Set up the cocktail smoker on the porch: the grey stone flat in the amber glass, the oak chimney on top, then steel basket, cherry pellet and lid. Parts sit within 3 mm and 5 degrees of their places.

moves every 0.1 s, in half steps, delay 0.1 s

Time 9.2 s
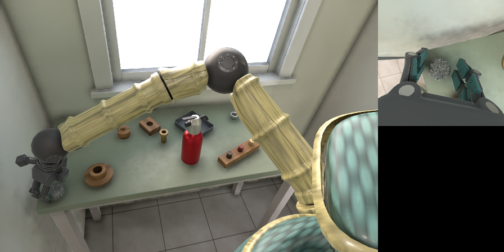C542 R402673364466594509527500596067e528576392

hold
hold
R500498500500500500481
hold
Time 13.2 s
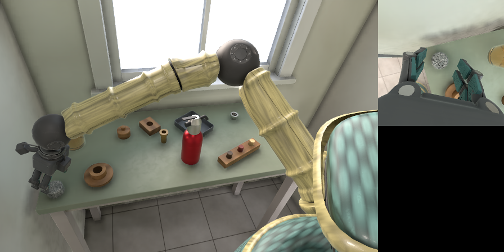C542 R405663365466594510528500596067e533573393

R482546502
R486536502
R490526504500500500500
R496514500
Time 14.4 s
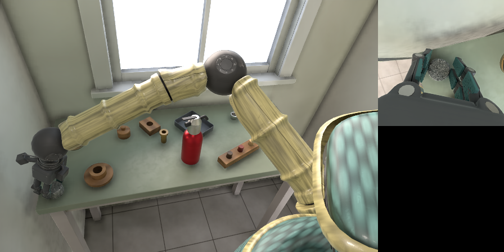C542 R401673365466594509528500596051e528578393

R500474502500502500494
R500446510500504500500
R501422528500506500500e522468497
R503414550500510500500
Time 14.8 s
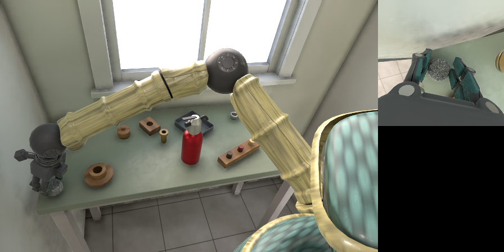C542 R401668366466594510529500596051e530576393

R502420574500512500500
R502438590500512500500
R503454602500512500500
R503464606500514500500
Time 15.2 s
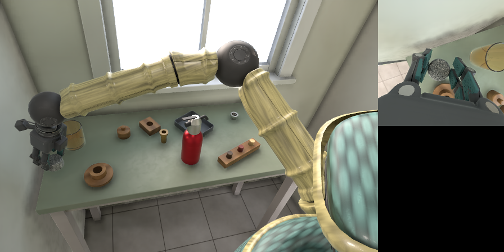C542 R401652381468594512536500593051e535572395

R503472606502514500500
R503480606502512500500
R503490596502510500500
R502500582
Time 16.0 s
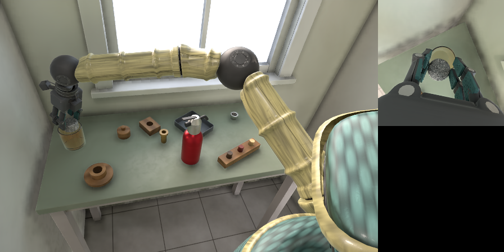C542 R402648418470594516548500588051e539580402

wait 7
R500496498
hold
hold
hold
R490506506
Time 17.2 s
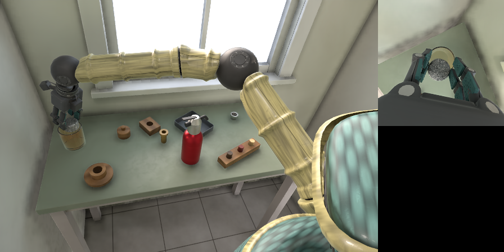C542 R402648418470594517548500588051e539580402

R480514515
R480522515
R488522510
R496516504
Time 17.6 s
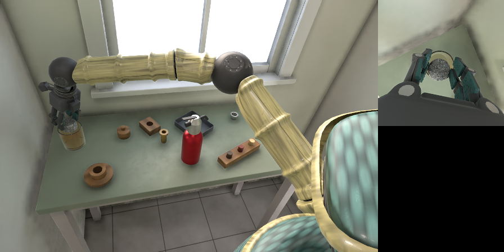C542 R398651420470594516548500588051e535583402

R500512500
hold
hold
hold
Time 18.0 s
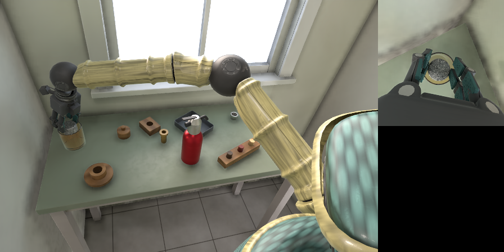C542 R398655421470594517548500588051e534585402

hold
R500500500500500500514
hold
hold
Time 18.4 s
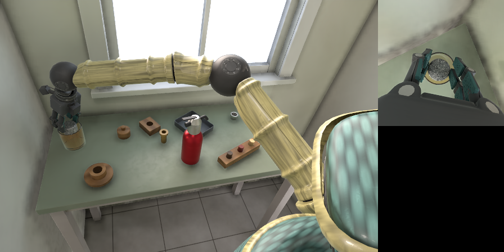C542 R398655421470594517548500588053e534585402

hold
hold
hold
hold
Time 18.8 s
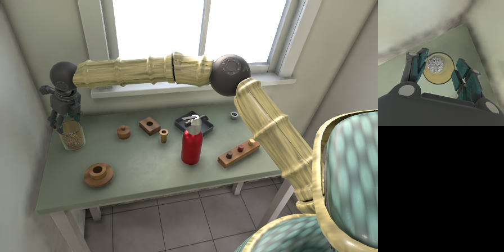C542 R398655421470594517548500588065e534585402

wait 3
R510496506490510484477
R522494513479520467500
R524498515473524461500
R522506513475522463500
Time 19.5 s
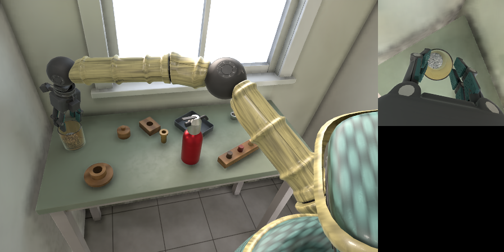C542 R400654422482598511554501584044e530588400

R516510510483514474500
R506518502
R502526500
R502538500
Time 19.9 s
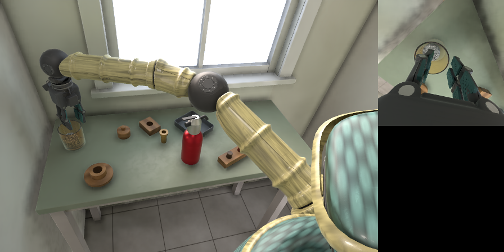C542 R403656424500600500563501578042e520596395

R500546500
R500548500
R500536500
R500522500
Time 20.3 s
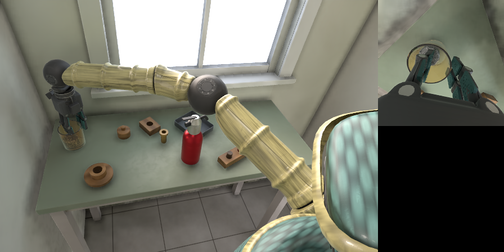C542 R403665424500600500563500578042e520600397

R500510500
hold
hold
R500508500
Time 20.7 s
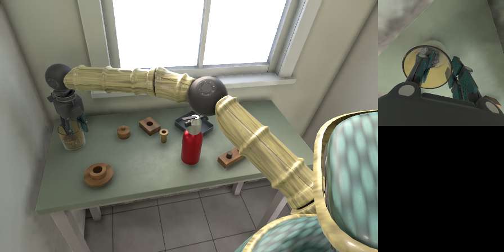C542 R404668424500600500563501578042e521601398

hold
R500510500
hold
hold
R500510500502500498486
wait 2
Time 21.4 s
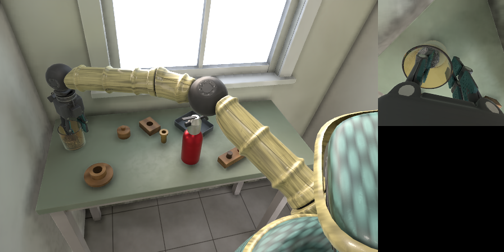C542 R404668424499600499563501578038e521601398

hold
R500506500
R500498500
R500484500
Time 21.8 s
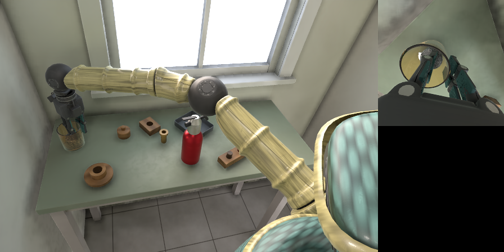C542 R404668424500600500563501578028e521601398

R502466502
R502450502
R502446500
R500450492e500470486
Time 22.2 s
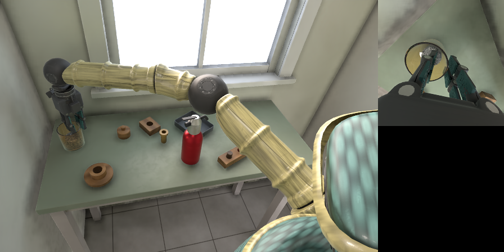C542 R404661425500600500563500578028e521598397

R499460480
R499474478
hold
hold
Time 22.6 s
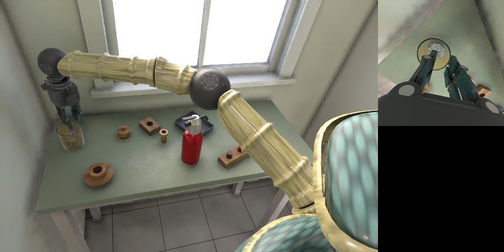C542 R404653422500600500563500578028e521592394

hold
hold
R490498490500500500511
R477498481
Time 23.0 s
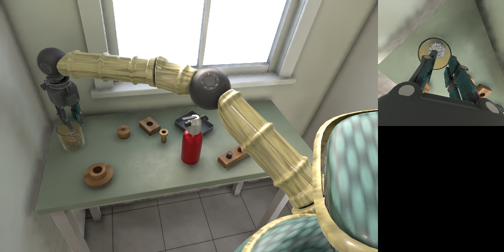C542 R404653421500600500563500578028e521592394

R471502475500502500500
R471504477
R473506481500502500500
R475510481500502500500
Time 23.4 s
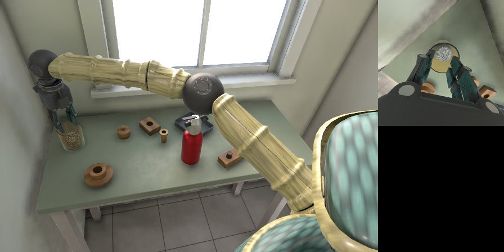C542 R399653417500600500563500577039e516595390

R486514486
R496518494
R502526502
R500538500
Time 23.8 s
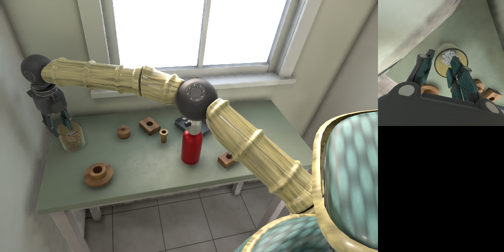C542 R395656414500600500564500577039e512597388

R500548498
R500548500
R502536502
R500524500
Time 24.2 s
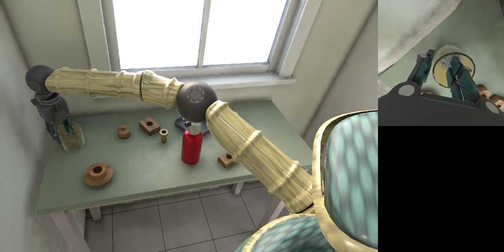C542 R395665414500600500564500577039e513601390

hold
R500506498
hold
hold
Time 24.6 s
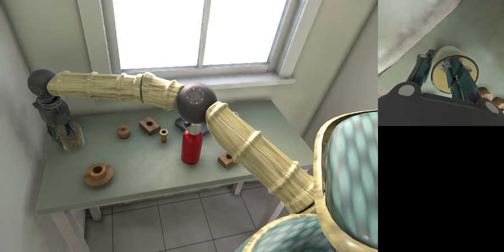C542 R395668414500600500564499577039e513602390

R500506498500500500494
hold
hold
R498506500498500502500
R498502500
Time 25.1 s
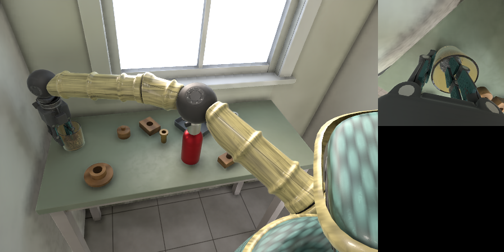C542 R395668414501600501564499577033e513602390

R498494498
R498480498
R498462498
R500452498
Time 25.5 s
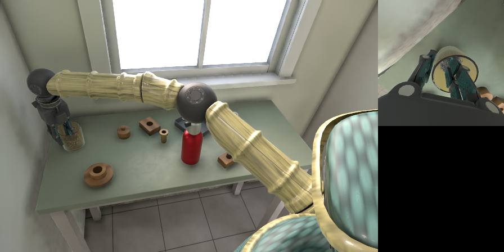C542 R395666414500600500564500577033e513601390

R500448498
R506450500
R518458504
R522474505
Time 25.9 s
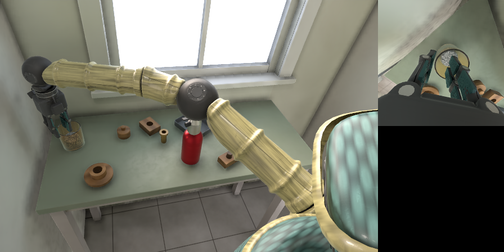C542 R395656414500600500564500577033e513597388

hold
hold
hold
hold
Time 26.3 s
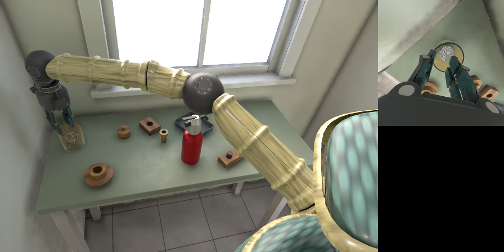C542 R398652415500600500564500577033e516594390

hold
hold
R500500502
hold
hold
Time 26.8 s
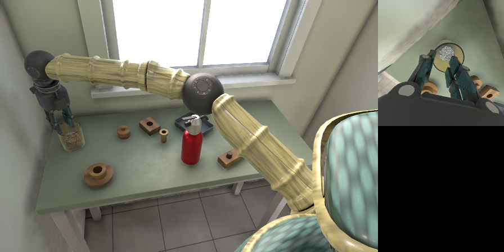C542 R398652415500600500564500577033e516594390

hold
R506480494502498502540
R514464488502496504500
R533466471504492508500e557440524
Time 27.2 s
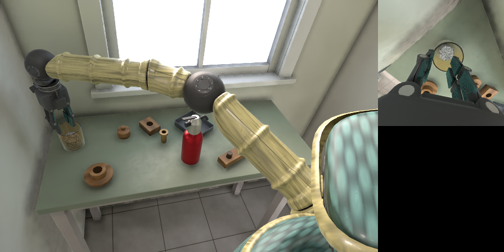C542 R399650414499600501563500577049e517593390

R551486455506488512500
R566500442508486514500
R572508436510484516500
R572512434510482518500
